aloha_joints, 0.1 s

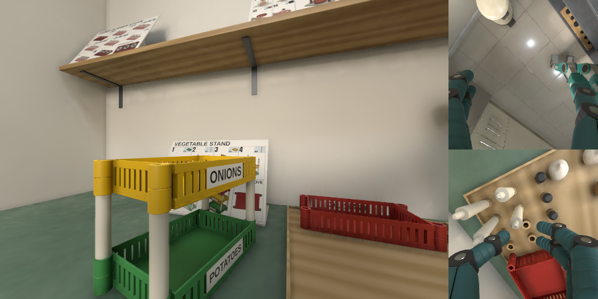R joints 94 116 -97 61 -68 88 28, 266 -748 1032, -1 0 -100, -42 91 0, 35, tips 0 -27 146, 12 26 146, -12 25 147. L joints 99 134 -73 115 -66 101 -84, 234 522 1116, 0 0 -100, 0 -100 0, 126, tips 0 75 145, 12 -74 147, -12 -74 147. Torso joints 465. Base. Head -24 0. Camera 189 -37 1087, 91 -41 0, -41 -91 0
[1.734, 2.346, -1.278, 2.009, -1.144, 1.764, -1.466, 1.00, 0.000, 0.075, 0.145, 0.012, -0.074, 0.147, -0.012, -0.074, 0.147, 1.641, 2.023, -1.695, 1.066, -1.191, 1.527, 0.495, 0.28, 0.000, -0.027, 0.146, 0.012, 0.026, 0.146, -0.012, 0.025, 0.147, 0.465, 0.000, 0.000, 0.000, -0.420, -0.001]

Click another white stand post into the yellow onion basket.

[1.734, 2.347, -1.278, 2.009, -1.144, 1.764, -1.467, 1.00, 0.000, 0.075, 0.145, 0.012, -0.074, 0.147, -0.012, -0.074, 0.147, 1.627, 2.007, -1.707, 1.007, -1.172, 1.524, 0.480, 0.28, 0.000, -0.027, 0.146, 0.012, 0.025, 0.147, -0.012, 0.025, 0.147, 0.465, 0.000, 0.000, 0.000, -0.421, 0.001]
